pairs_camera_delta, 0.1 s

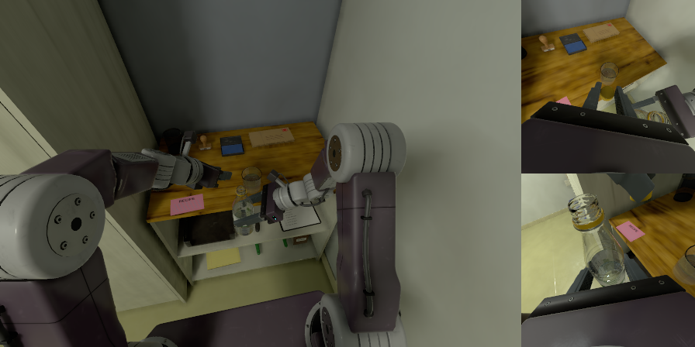R -62 125 711, -81 35 47, 8 -72 68, 60. L -117 -1 694, 35 3 94, 87 37 -34, 31. Camera 1517, 0 -69 -73

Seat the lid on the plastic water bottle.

R: position x=+0 y=+0 z=+0 rotation rx=+0.0 ry=+0.0 rz=+0.0 grip=-9 | L: position x=+16 y=-14 z=-44 rotation rx=+0.0 ry=+2.1 rz=+1.5 grip=-10
